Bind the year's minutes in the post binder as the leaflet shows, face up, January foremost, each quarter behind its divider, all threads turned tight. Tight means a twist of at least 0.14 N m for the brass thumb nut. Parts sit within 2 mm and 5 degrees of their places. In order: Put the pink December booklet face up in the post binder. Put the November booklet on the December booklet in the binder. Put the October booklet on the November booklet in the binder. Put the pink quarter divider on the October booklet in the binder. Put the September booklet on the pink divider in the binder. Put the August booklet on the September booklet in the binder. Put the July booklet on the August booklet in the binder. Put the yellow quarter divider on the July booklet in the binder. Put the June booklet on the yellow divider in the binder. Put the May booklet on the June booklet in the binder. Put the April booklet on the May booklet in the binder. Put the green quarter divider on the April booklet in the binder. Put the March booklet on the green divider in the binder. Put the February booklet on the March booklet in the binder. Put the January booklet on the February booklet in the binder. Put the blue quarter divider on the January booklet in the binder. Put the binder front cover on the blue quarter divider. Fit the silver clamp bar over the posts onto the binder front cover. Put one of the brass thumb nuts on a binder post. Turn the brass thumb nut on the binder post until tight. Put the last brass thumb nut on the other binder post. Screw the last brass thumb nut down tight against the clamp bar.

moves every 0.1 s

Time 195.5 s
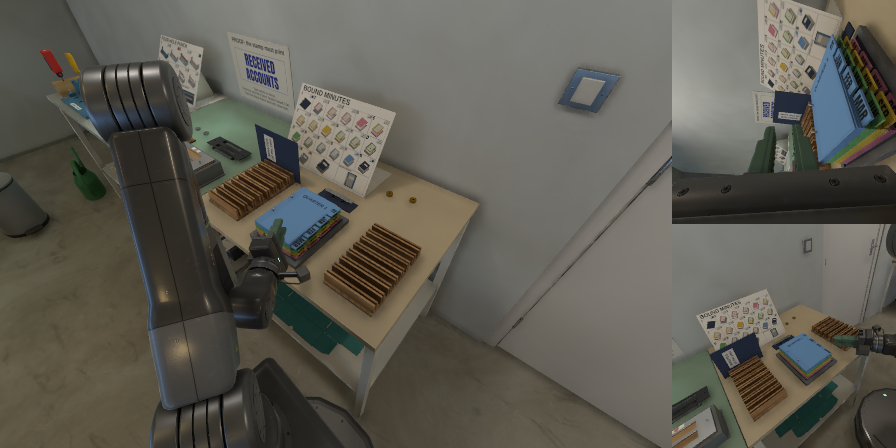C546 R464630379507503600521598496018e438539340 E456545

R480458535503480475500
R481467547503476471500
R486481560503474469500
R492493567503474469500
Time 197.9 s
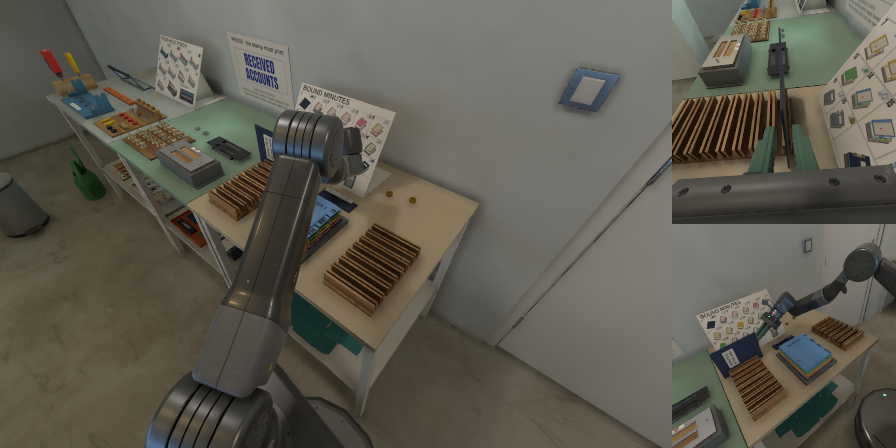C546 R465638469431549553562503578018e487567360 E456545

R482512513
R487508508500501500482
R494503504
R498500500500500500500
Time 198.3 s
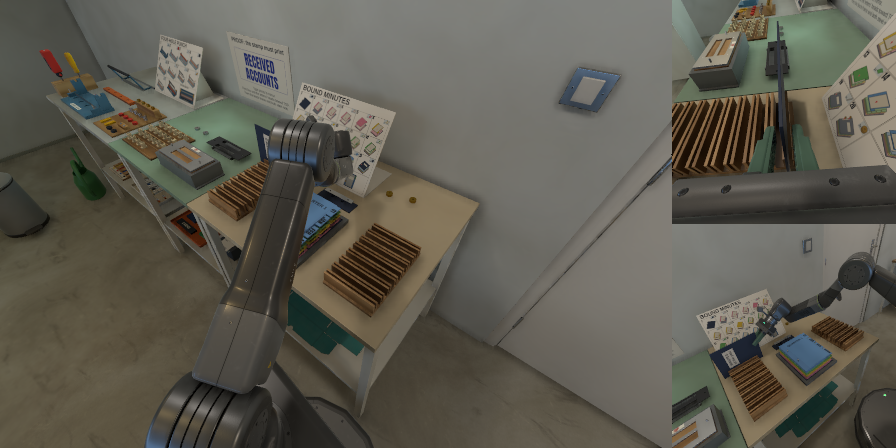C546 R460643473432550554563503578010e484571363 E456545

hold
R500498498
R500493499
R500485499
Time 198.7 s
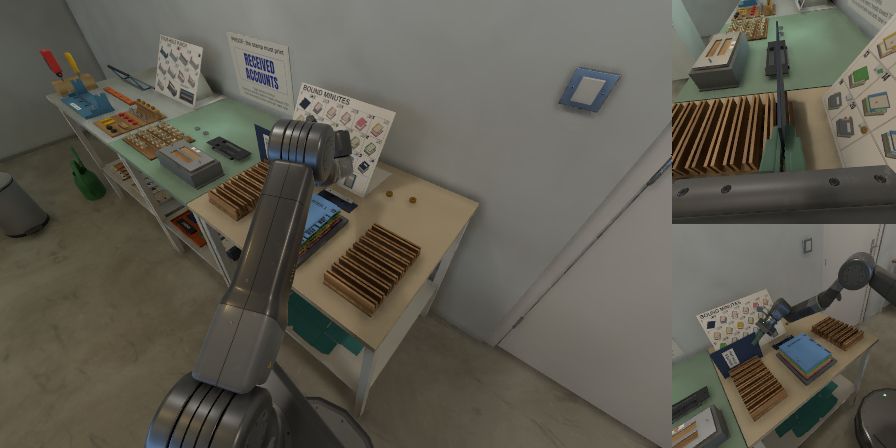C546 R460642473432550553563503578003e484571363 E456545

R501468499
R501451500
R501438500
R501435500
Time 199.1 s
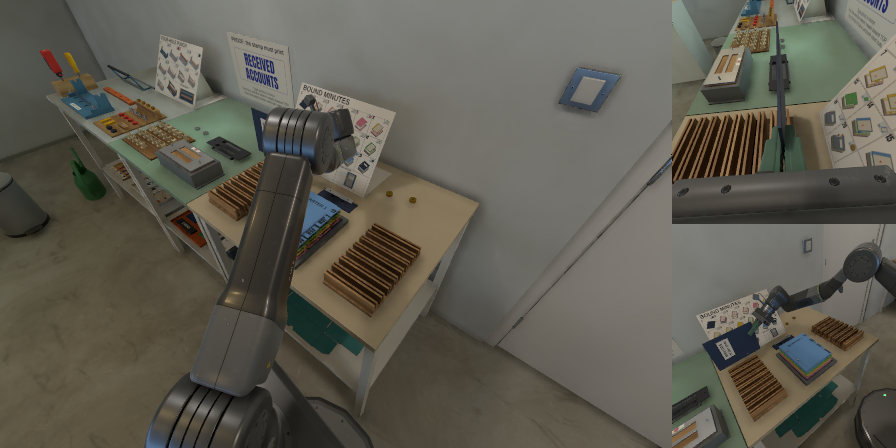C546 R460624474432550553563503578003e484564359 E456545

R502433499
R503436498
R505447493500501502500
R507462487500503504500
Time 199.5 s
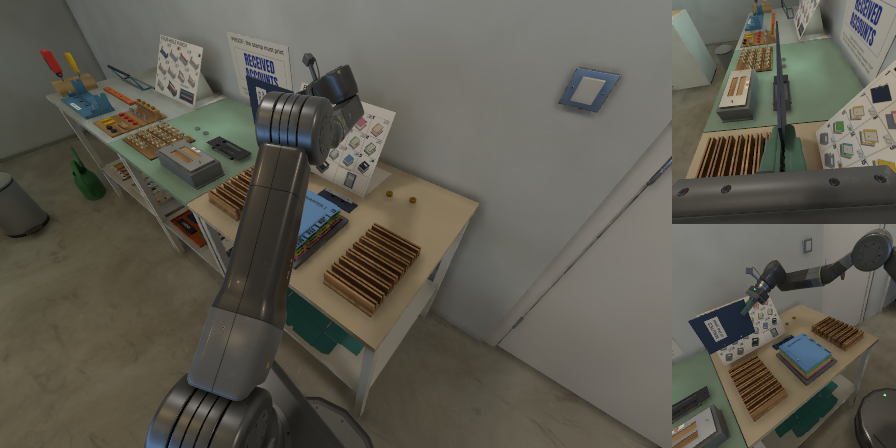C546 R461598473432550553563504577003e484556353 E456545

R508481475500507509500
R507496464500511514500
R505505455499515518500
R503509450498517521500
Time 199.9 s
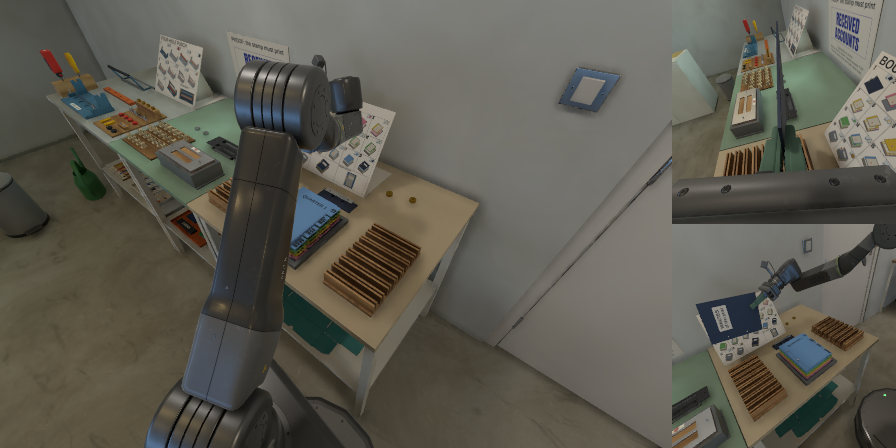C546 R464594462432539562571514569003e481541341 E456545

R501510444497520524500
R499511439496523528500
R497510435496524530500
R495510436497525531500
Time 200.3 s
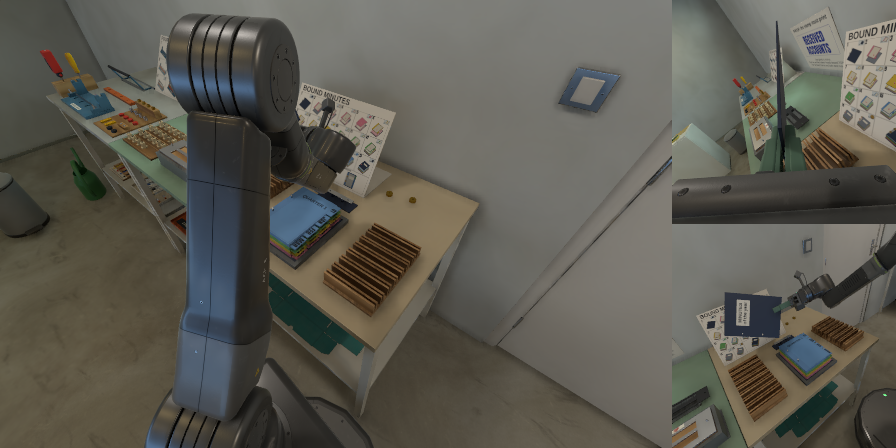C546 R465599435446516583576550540003e473527325 E456545

R493507438497526531500
R492505440497526531500
R492506443497525531500
R493512447497525531500
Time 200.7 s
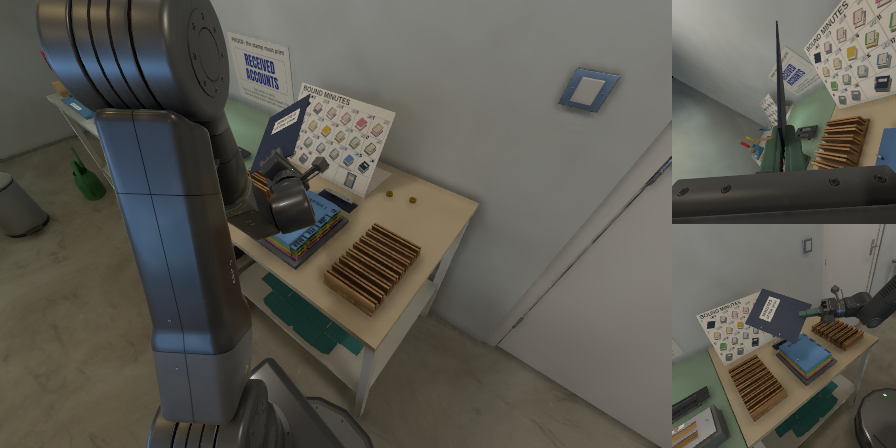C546 R463602409478502597555583511003e459519313 E456545

R497522454497524530500
R501533461498522527500
R506542470498518522500
R510547478499513516500
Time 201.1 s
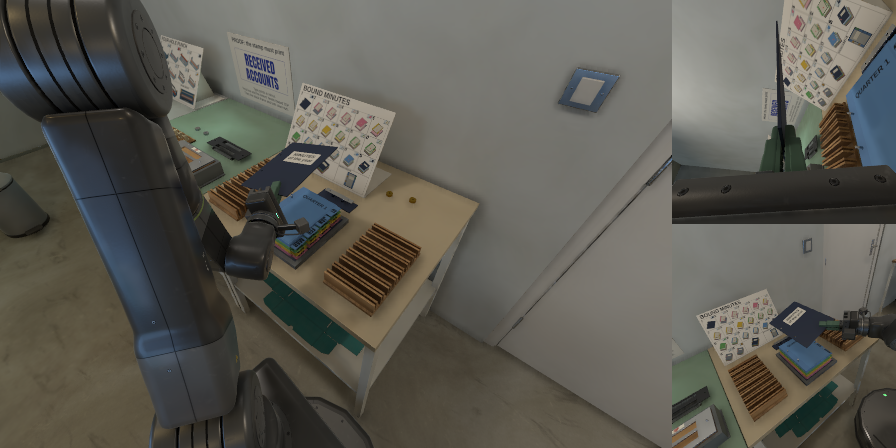C546 R464616392509504599520598494003e447522318 E456545

R511550485500508511500
R510551491500504506500
R506548494
R503543496
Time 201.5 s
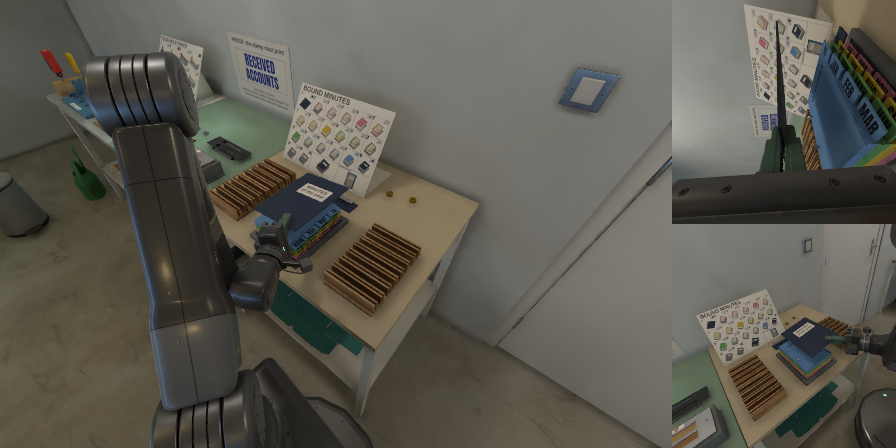C546 R468637387516506598510599492003e439543344 E456545

R501531498501500500500
R500517500
R500507499
hold
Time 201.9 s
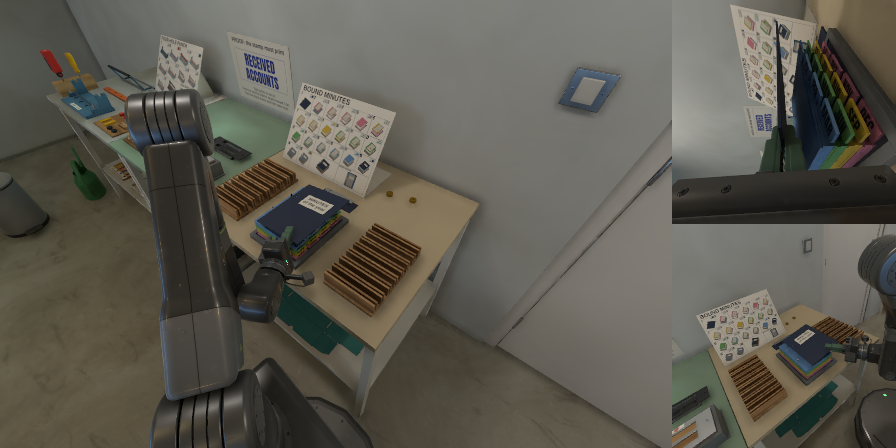C546 R468646386517506598510599493003e436556355 E456545

hold
hold
R498499501
R496499504
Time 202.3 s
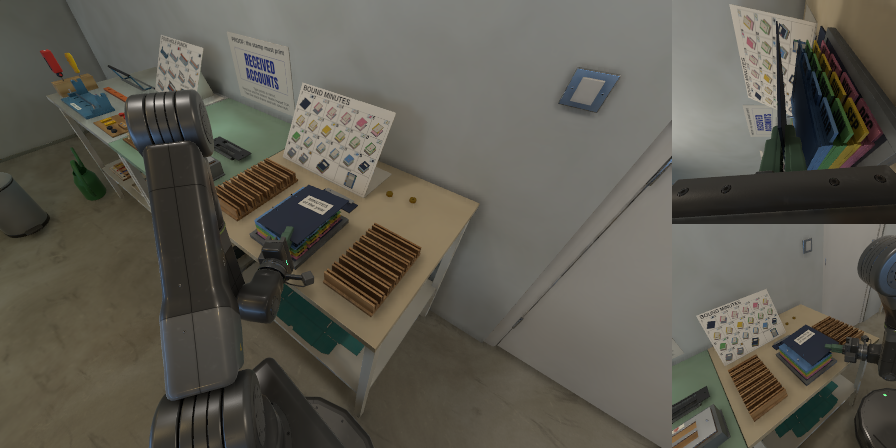C546 R468646387517506598510599492003e436556355 E456545

R494499507
R492498509
R491498509
R491499507
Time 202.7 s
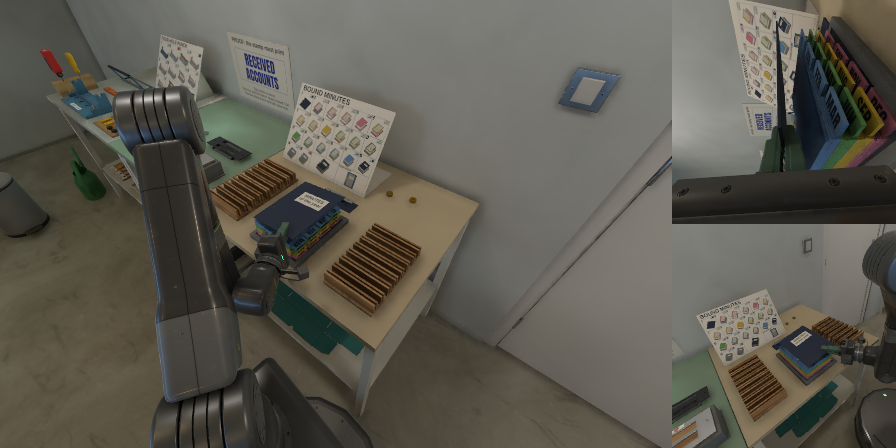C546 R465646391517506598510599493003e434554352 E456545

R494501504
R498502501
R500503500
R500504499
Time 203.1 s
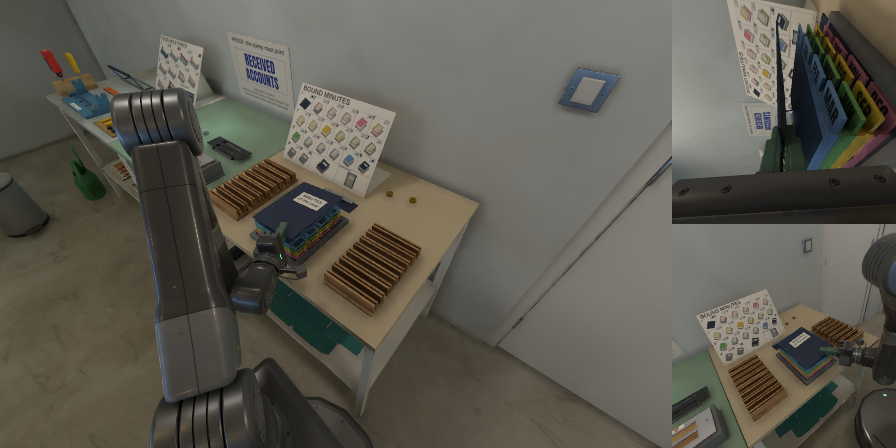C546 R464647392516506598510599492003e433555353 E456545

R500504499
R500503499
R500502499
R500501499
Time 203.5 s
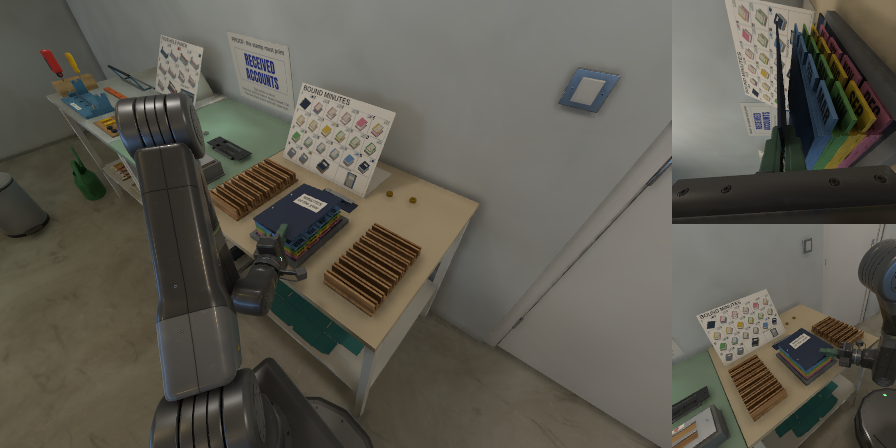C546 R464649392517506598510599493003e432557354 E456545

hold
hold
R500499499500500500510
hold
hold
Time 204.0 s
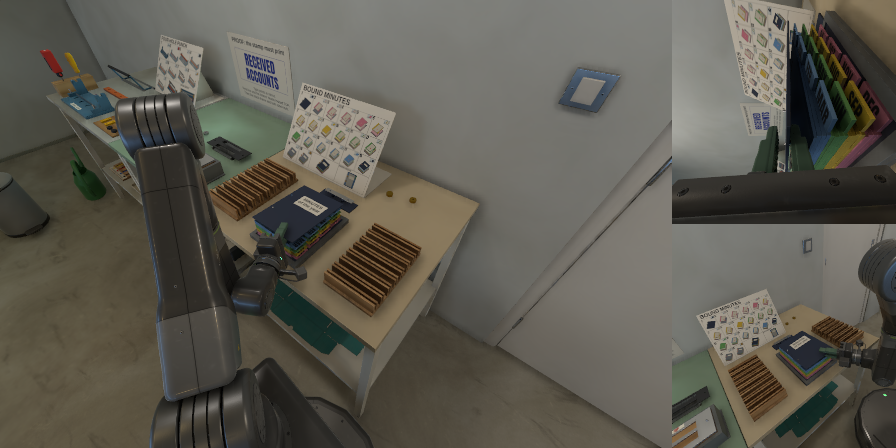C546 R464649392517506598509599492013e432557354 E456545

hold
R500499498
R501499494
R502499488
R505499478
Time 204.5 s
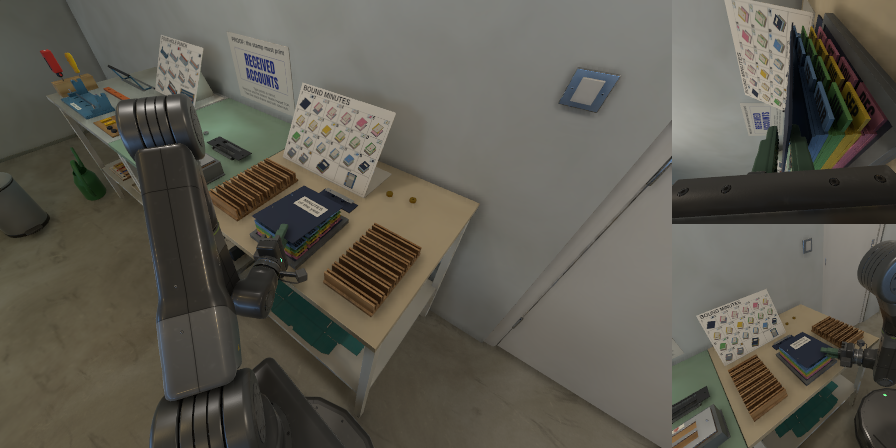C546 R464649391517506598510599492013e432558355 E456545

R507498470
R507497466
R507495468
R505488476
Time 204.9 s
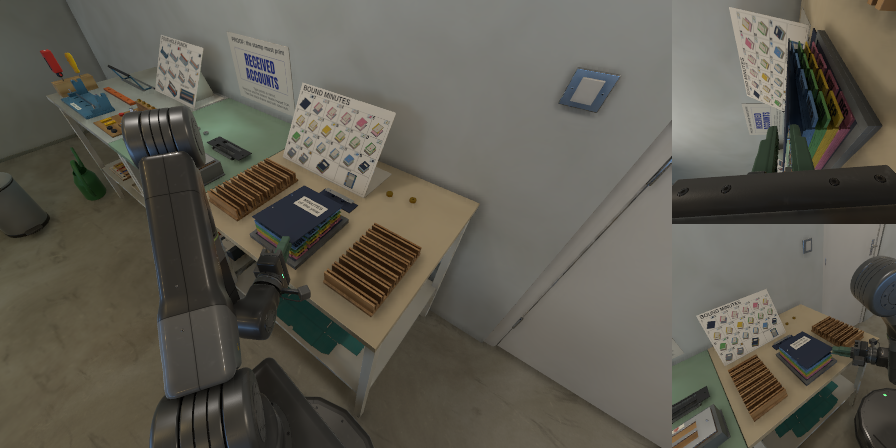C546 R467648377516506598510599492013e429564358 E456545

R504480485501501500528
R502473493500500502500
R501470500498499505500
R503470508495498510500
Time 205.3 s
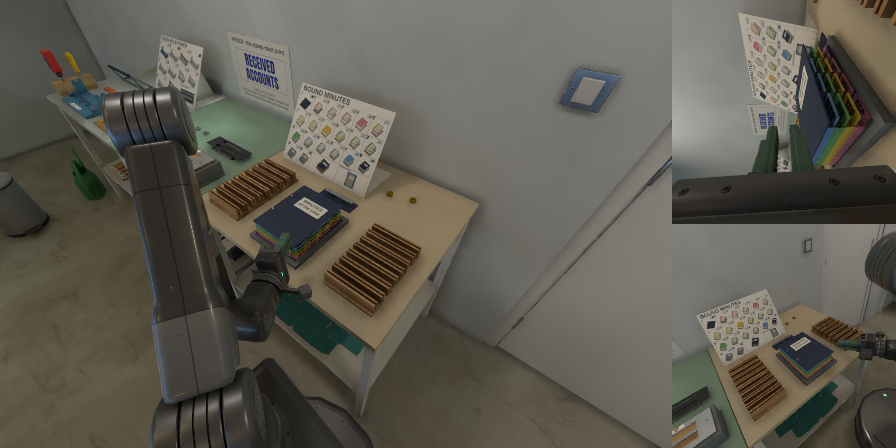C546 R468638374516508598506599491013e433550349 E456545

R505474515492497515500
R510482525489497517500
R515491537486498517500
R520498548483499514500
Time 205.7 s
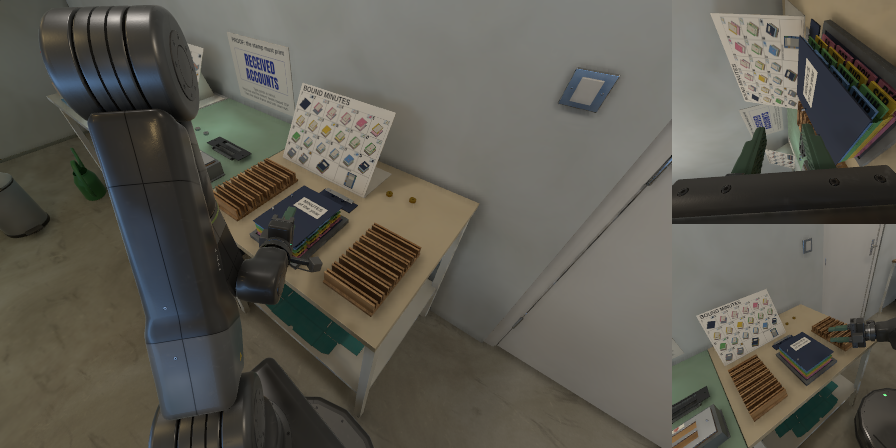C546 R472631385509525596484596477041e451524323 E456545

R523502554481499510500
R525504558479500507500
R526504559478501504500
R526503558477503502500
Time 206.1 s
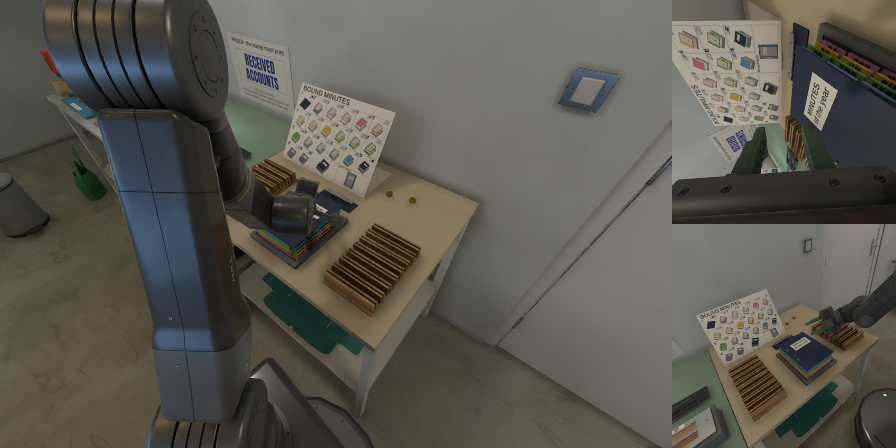C546 R482632409504552585474583451041e461521317 E456545

R526504557477504501500
R526504557477504502500
R526505556477505503500
R525508551476507505500
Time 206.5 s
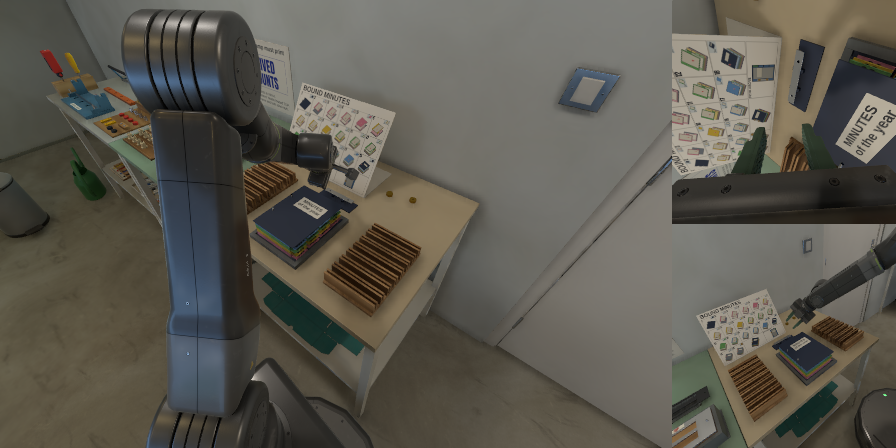C546 R493634434507578563468561428041e465529330 E456545

R521512545475510507500
R516517534474512508500
R511521522473512508500
R506525510474511507500
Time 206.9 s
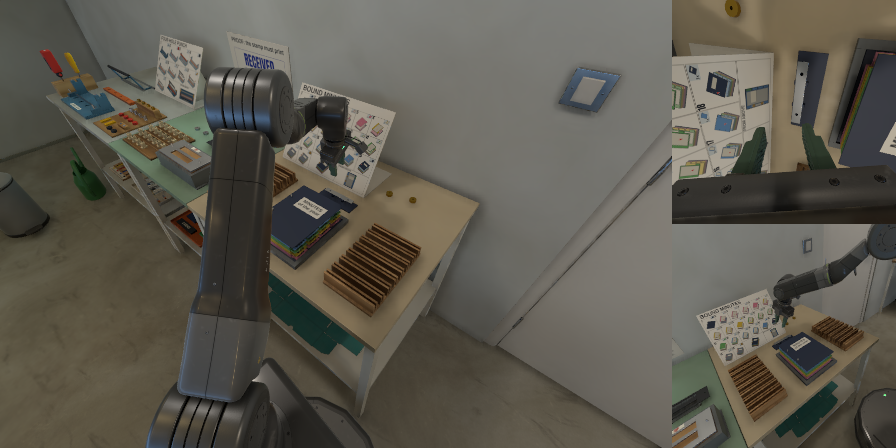C546 R500640448505594533452531418041e470549351 E456545

R503528501476511506500
R500529497483509504500
R499528496490507502500
R499524497496504500500
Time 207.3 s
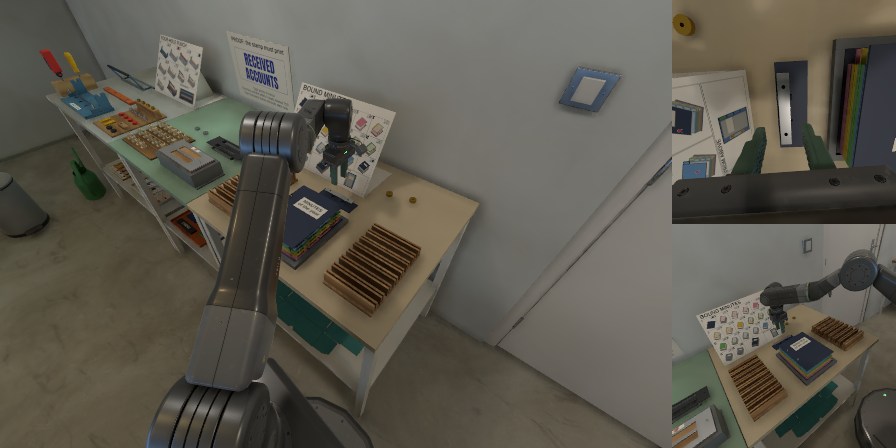C546 R501653449500600502438501421041e472569364 E456545

R500521498
R500515499500500500500
R500509499
R500504499
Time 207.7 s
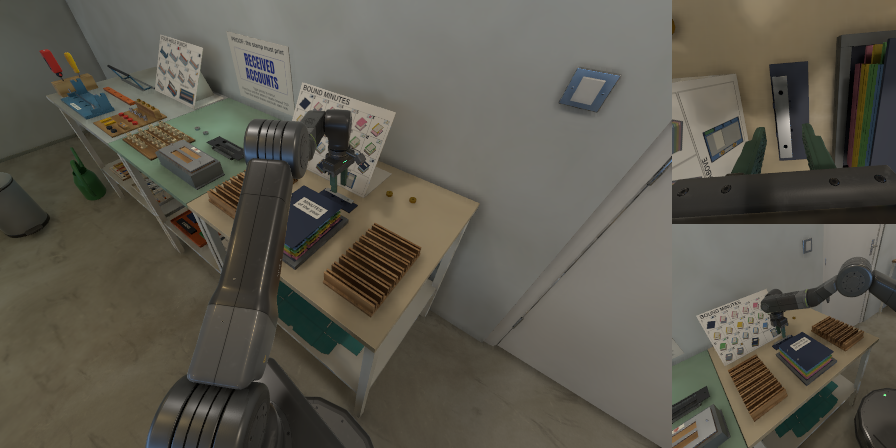C546 R501661449500600500437500422041e473573366 E456545

hold
hold
hold
R500500499
R500503499
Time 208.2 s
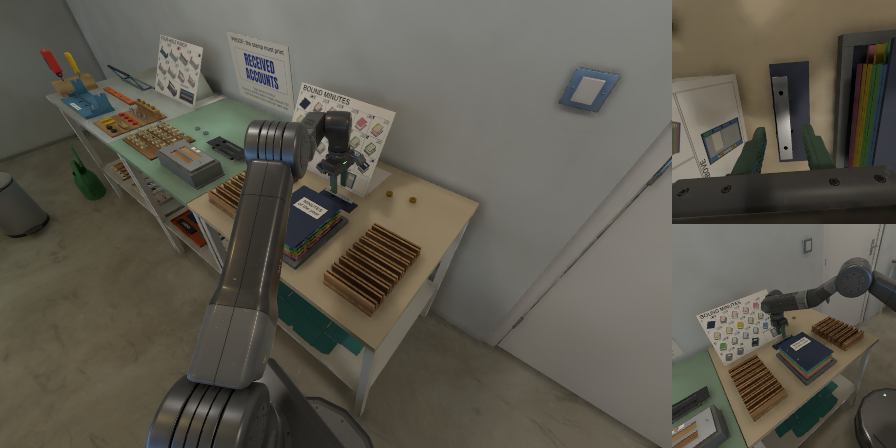C546 R501662449500600500437500422041e473573366 E456545

R500508499
R500512499
R500514499500501500500
R500513499
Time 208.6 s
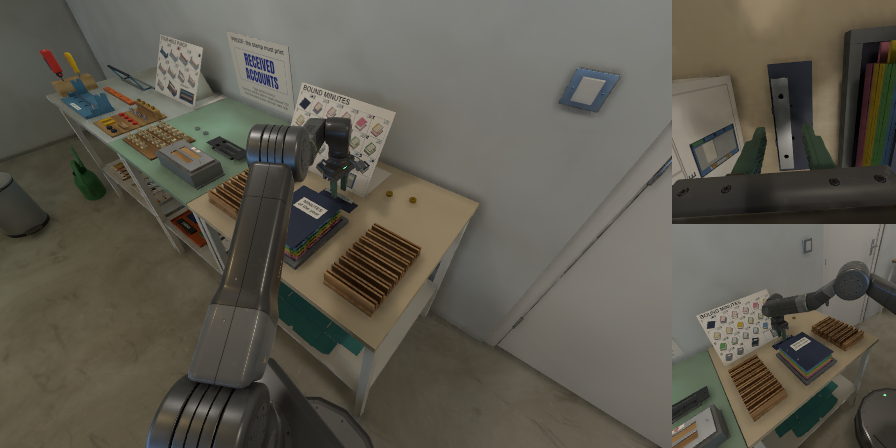C546 R501667450500600500437500423041e473575367 E456545

R500510499
R500506499
hold
R500500498501500500460
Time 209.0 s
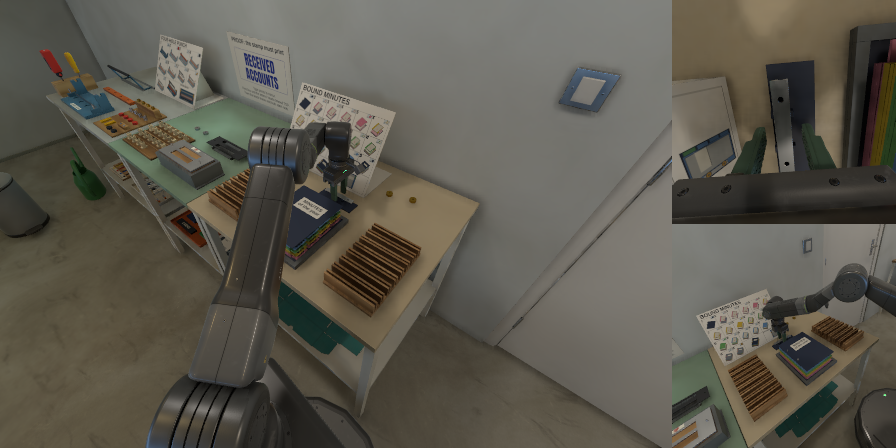C546 R501670450500600500437500423041e473577368 E456545

hold
R500498499
hold
hold
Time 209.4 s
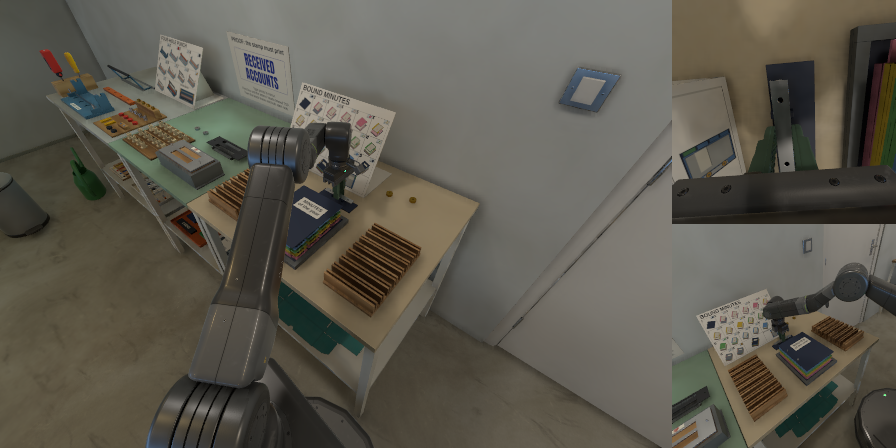C546 R501670450500600501437501423017e473576367 E456545

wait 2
R500495499
R500489499
R500478498
R500469498
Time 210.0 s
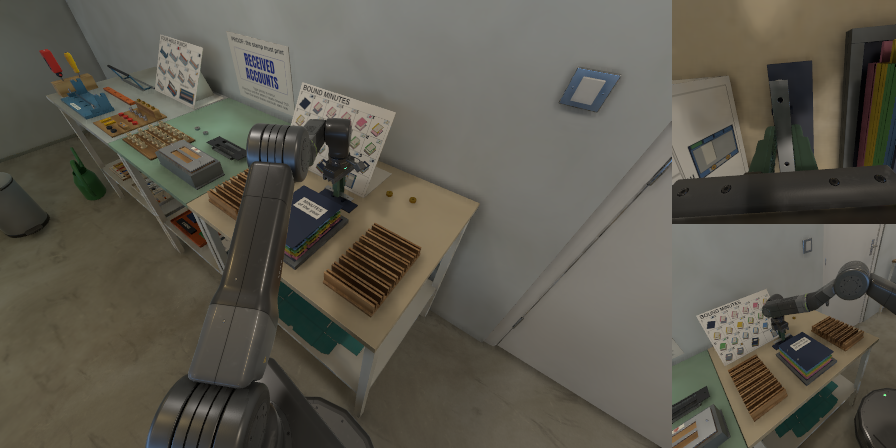C546 R501665449500600501437501423017e473574366 E456545

R500464498500501500500
R499464499500504500500
R497469496499511500500
R493474493499519500500
